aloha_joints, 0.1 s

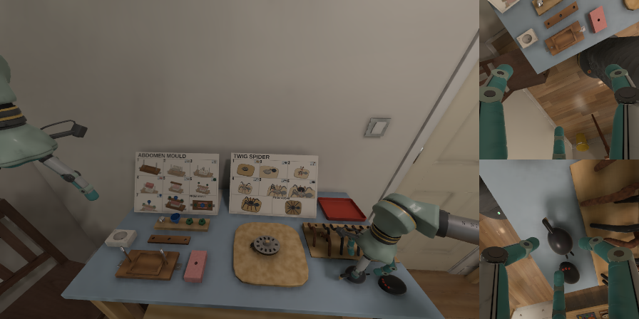R joints 97 71 -113 117 -121 89 -107, 393 -383 85, 0 0 -100, 60 -80 0, 68, tips 0 -42 147, 36 21 147, -36 21 147. L joints 147 66 -118 105 -116 140 -105, 368 399 396, 0 0 -100, 0 -100 0, 142, tips 0 82 147, 71 -41 147, -71 -41 147. Torso joints 369. Base. Camera 115 1 629, 87 1 -50, 1 -100 0
[2.569, 1.152, -2.051, 1.840, -2.024, 2.442, -1.837, 1.00, 0.000, 0.082, 0.147, 0.071, -0.041, 0.147, -0.071, -0.041, 0.147, 1.701, 1.246, -1.976, 2.043, -2.120, 1.549, -1.866, 0.48, 0.000, -0.042, 0.147, 0.036, 0.021, 0.147, -0.036, 0.021, 0.147, 0.369, 0.000, 0.000, 0.000]

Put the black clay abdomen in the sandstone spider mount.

[2.569, 1.151, -2.051, 1.840, -2.024, 2.442, -1.837, 1.00, 0.000, 0.082, 0.147, 0.071, -0.041, 0.147, -0.071, -0.041, 0.147, 1.676, 1.244, -1.982, 2.034, -2.126, 1.519, -1.870, 0.48, 0.000, -0.042, 0.146, 0.036, 0.021, 0.147, -0.036, 0.021, 0.147, 0.369, 0.000, 0.000, 0.000]
